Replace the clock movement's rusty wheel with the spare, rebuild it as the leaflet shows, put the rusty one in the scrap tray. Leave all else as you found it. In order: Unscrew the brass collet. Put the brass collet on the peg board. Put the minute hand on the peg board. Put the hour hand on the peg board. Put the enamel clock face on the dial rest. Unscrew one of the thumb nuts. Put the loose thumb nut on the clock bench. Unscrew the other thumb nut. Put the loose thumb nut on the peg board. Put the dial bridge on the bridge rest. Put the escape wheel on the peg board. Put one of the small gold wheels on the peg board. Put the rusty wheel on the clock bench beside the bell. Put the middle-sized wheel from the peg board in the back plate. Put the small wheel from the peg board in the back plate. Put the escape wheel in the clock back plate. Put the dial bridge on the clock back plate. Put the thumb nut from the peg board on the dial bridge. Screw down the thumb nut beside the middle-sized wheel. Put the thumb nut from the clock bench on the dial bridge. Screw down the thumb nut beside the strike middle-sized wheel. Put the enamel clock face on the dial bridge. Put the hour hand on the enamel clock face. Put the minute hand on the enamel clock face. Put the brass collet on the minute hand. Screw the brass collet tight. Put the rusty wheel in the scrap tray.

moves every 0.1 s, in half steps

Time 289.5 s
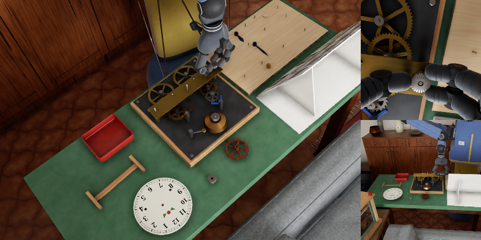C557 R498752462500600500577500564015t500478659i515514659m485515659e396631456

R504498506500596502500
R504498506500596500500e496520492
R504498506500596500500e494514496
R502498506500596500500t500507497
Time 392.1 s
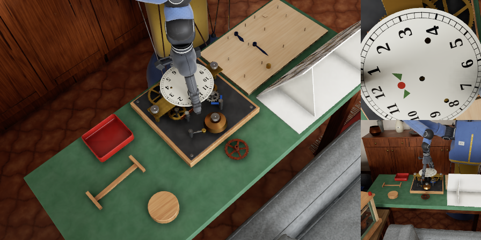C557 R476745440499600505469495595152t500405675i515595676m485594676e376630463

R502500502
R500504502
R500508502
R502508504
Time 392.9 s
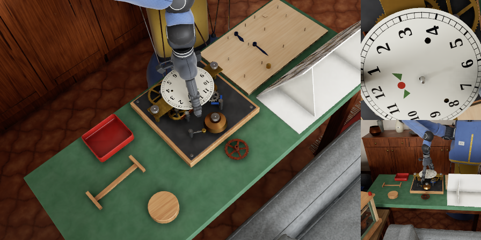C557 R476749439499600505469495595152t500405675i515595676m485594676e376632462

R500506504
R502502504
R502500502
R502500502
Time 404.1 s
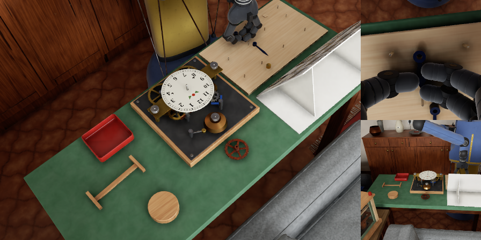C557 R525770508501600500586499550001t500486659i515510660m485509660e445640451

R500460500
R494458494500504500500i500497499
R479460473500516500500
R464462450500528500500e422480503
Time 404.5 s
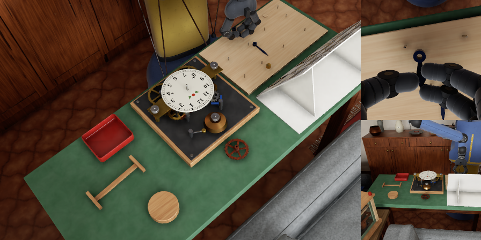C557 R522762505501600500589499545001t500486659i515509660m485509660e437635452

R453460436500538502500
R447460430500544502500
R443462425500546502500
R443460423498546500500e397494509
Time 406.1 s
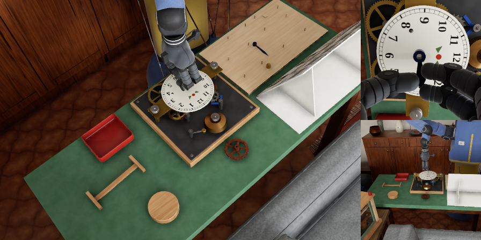C557 R472737438501600501562500421000t500486659i515509660m485509660e370627467

R483512477498512502500
R494520492
R500524498
R500524502498500500500
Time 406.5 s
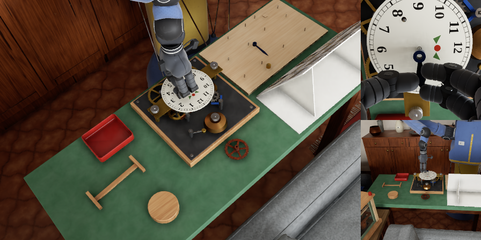C557 R470742434500600501557500418000t500486659i515509660m485509660e370630466

R500514504m500498499
R500502504498500500500
hold
hold
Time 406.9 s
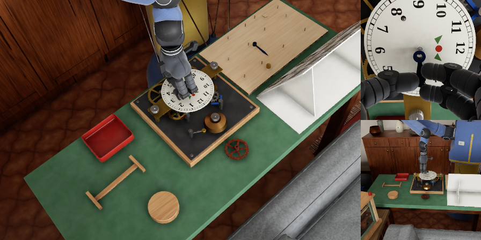C557 R469744434500600500557500418000t500486659i515509660m485509660e369631465

R502498502
R504498502
hold
R502498504
R502502504
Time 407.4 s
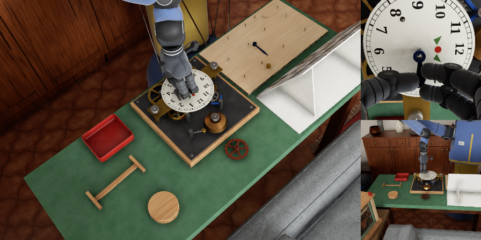C557 R470744434500600500557500418000t500486659i515509660m485509660e369631465

R502502502
R500502502
R500502502
R502502502
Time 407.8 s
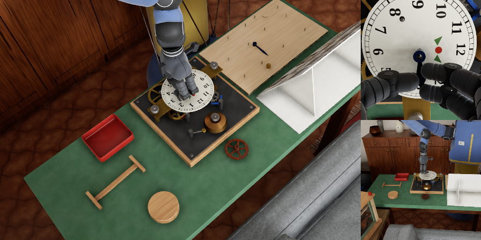C557 R470745434500600500557499418000t500486659i515509660m485509661e370632465

R502502502
R502504504
R502496504
hold
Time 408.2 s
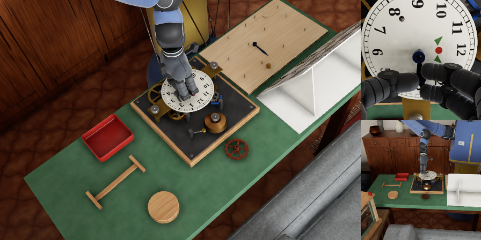C557 R470746434500600500557499418001t500486658i515509660m485509661e369632465

hold
hold
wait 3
R502494502
hold
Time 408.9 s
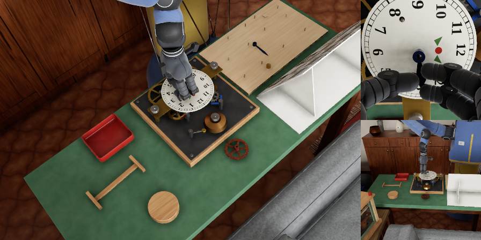C557 R470746434500600500557500418001t500486658i515509660m485509661e370632465

R500496504
hold
R500498504
R500500504
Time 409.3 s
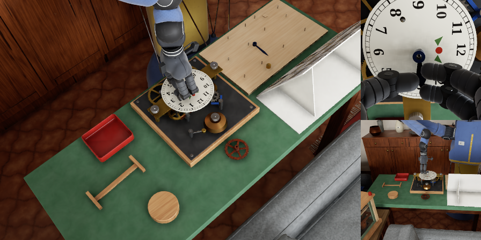C557 R470745435500600499557499418000t500486658i515509660m485509661e369632465

R502502502
R502502502
R502496502
R500496504
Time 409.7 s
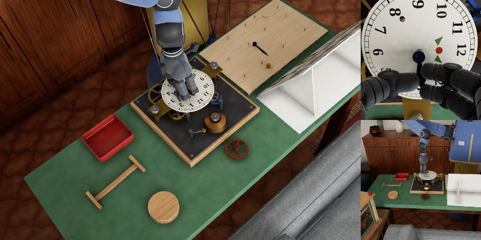C557 R470746434500600500557500418001t500486658i515509660m485509661e369632465

hold
hold
hold
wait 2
R502500502
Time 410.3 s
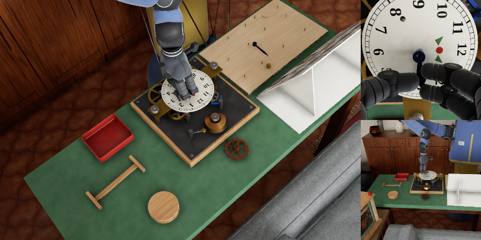C557 R469746435500600500557499418001t500486658i515509660m485509661e369632465

R502504502
R502506504
R502496502
R502490502
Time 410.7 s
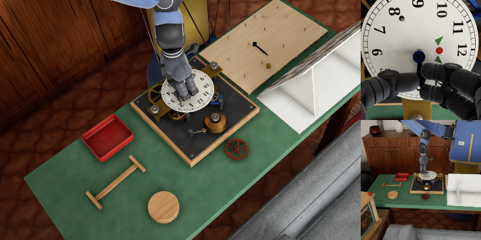C557 R470746434500600500557500418000t500486659i515509660m485509660e369633464

hold
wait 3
R502498504
R502502504
R502506504
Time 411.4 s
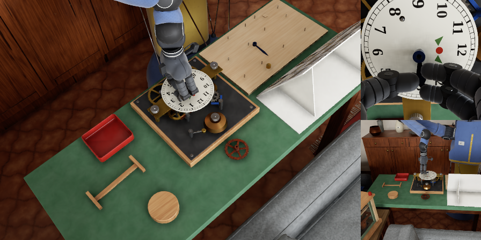C557 R470746434500600499557499418000t500486659i515509660m485509660e369633464

R502508504
R502508504
R502508504
R502508504
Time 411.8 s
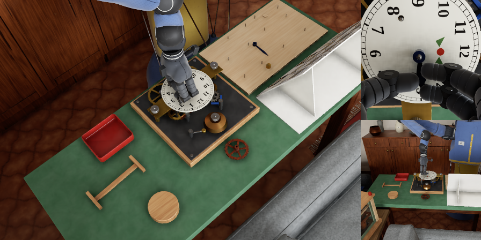C557 R470749434500600500557500418000t500486659i515509660m485509660e369634464

R502508504
R502508504
R502508504
R502506504
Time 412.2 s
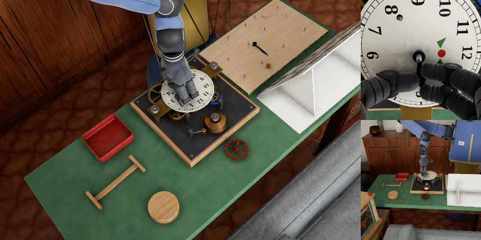C557 R470751434500600500557500418000t500486659i515509660m485509660e370635463

R502504504
R502502504
hold
hold
R502496502
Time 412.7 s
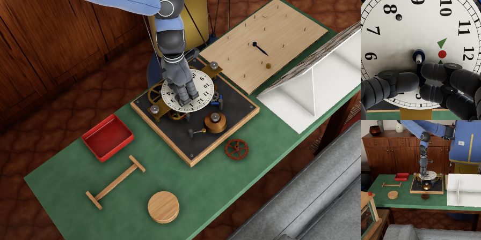C557 R470752434500600500557499418000t500486659i515509660m485509661e370636463

hold
hold
R500498504
R500496502
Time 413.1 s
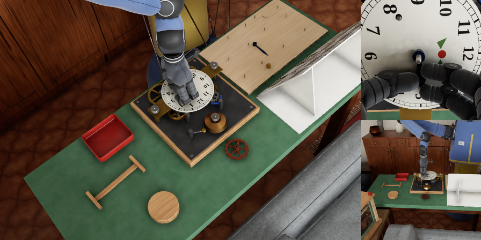C557 R470752434500600500557499418000t500486659i515509660m485509660e370636463

R502496502
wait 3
Rt500502499i500499499m500499499
Rt500499500i500501500m500501500
Rt500498500i500502500m500502500
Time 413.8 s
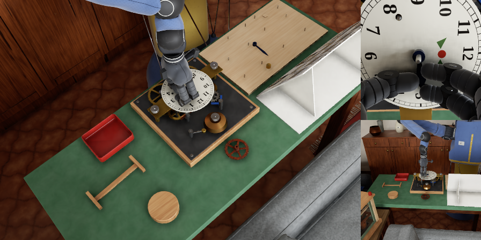C557 R470752434500600500557499418001t500486658i515509660m485510660e370636463

Rt500496500i500503500m500503500
Rt500495500i500505500m500505500
Rt500492500i500510500m500510500
Rt500494500i500510500m500510500
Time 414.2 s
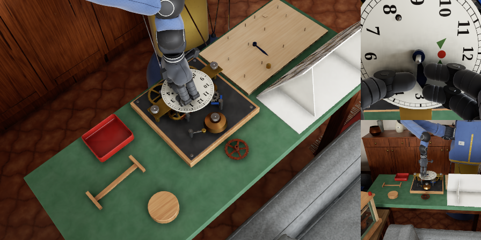C557 R470752434500600499557499418011t500481659i515514660m485514660e370636463

Rm500507500
hold
Ri500501500
hold
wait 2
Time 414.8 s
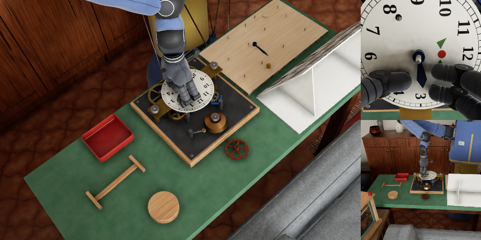C557 R470752434500600499557499418022t500477659i515521660m485521660e370636463

R500484504
R500468504
R502454504
R506450504
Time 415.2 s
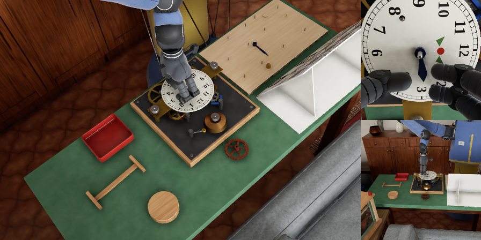C557 R469746435500600499557499418022t500477659i515521660m485521660e369633464

R513458513500496500500e508478508
R525472521500488500500
R542488536500476502500
R560502551502464502500
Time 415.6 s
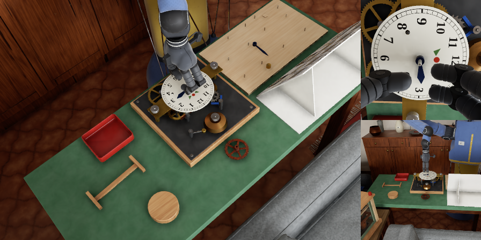C557 R475740439500600499565499424022t500477659i515521660m485521660e373629465

R571508561502454500500e557488485
R577508565500448498500e563484487
R577508567500446498500e567488485
R577510567500446500500e571492483
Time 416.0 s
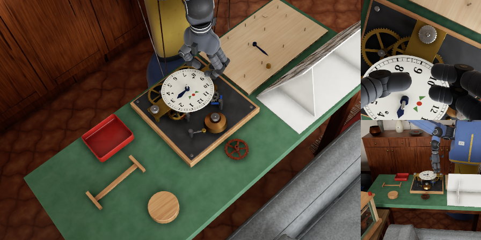C557 R491742452500600499589500454022t500477659i515521660m485521660e388624462

R577514565500448500500e575492485
R577516565502448498500e577496487
R575520565502450498500e577500487
R573524565502452498500e581504488
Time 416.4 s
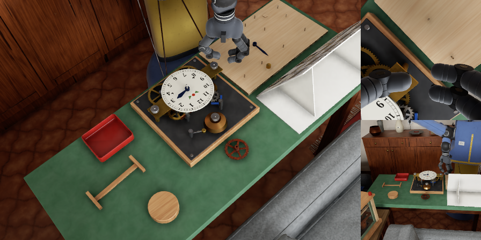C557 R508747467500600500600500492022t500477659i515521660m485521660e407622459

R573528563502452498500e585508488
R575528563500450498500e588510492
R575530563500452498500e590512494
R573528563500452498500e590512498
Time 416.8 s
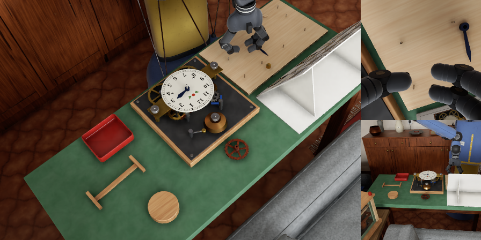C557 R525753480500600500595500530022t500477659i515521660m485521660e429623458

R569528561500454498500e588512502
R566528557500456498500e582514504
R552520546500466498500e564512505
R537512534502476498500
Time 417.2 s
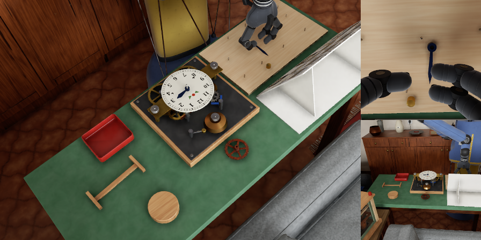C557 R539760492500600500581500559022t500477659i515521660m485521660e448624460

R519504517502488500500
R506500506500496500500
hold
hold
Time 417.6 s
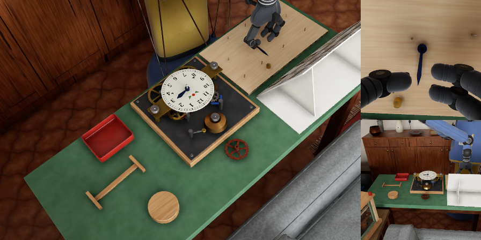C557 R541760494500600500577500563022t500477659i515521660m485521660e451625460

R500514502
R500528502
R500532500
R500528502
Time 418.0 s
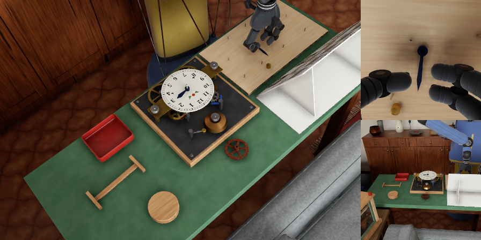C557 R541766494500600500577500563022t500477659i515521660m485521660e452628458

R500526504e506518492
R500522502e506514494
R500514502
R500506502
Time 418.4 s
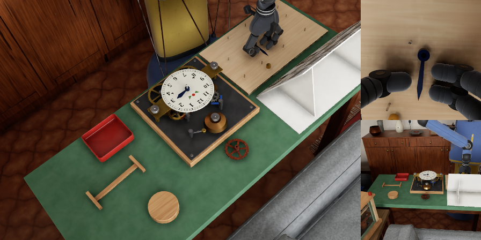C557 R541771494500600500577500563022t500477659i515521660m485521660e454631457

R502502502
R502502502
hold
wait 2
Rt500506500i500495500m500495500
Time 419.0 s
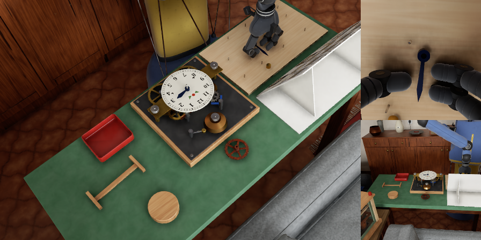C557 R541772494500600500577500563022t500477659i515521660m485521660e454632457

hold
Ri500495500m500495500
R500500504t500503500i500495500m500495500
Rt500503500i500495500m500495500
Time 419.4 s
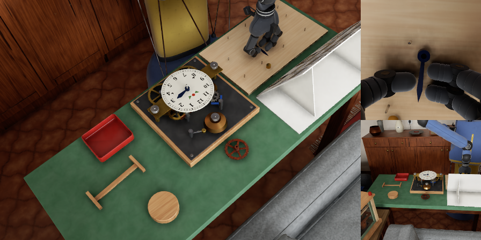C557 R541772494500600500577500563012t500482658i515517660m485517660e454632457

Ri500495500m500495500
R502500502t500503500i500495500m500495500
Rt500504500i500495500m500495500
Ri500495500m500495500
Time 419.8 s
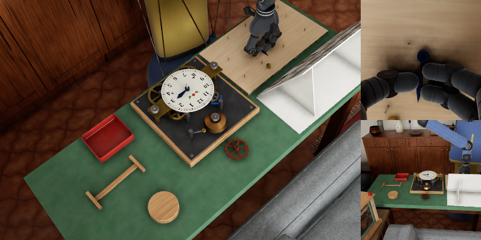C557 R541772494500600500577500563003t500485658i515511660m485511660e454632457

R500500502t500504500
Rt500499500i500500499m500499500
Rt500501499i500499499m500498499
Rt500502498i500498498m500498498
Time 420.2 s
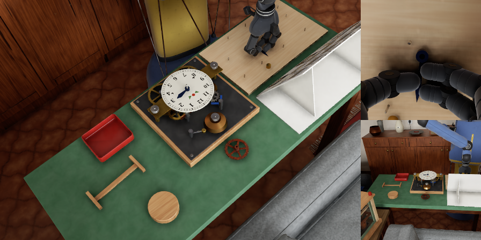C557 R541772494500600500577500563000t500487658i515509660m485509660e454632457

Rm500498499
hold
Ri500498500
hold
hold
